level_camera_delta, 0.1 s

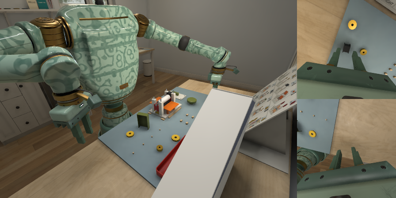R -213 289 320, 0 100 0, -21 0 -98, 31. L 358 390 732, 1 100 1, -50 1 -86, 37. Base. Camera 450, -3 49 87, 100 7 0

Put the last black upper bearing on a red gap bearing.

R500500500 L502518500 B500500500
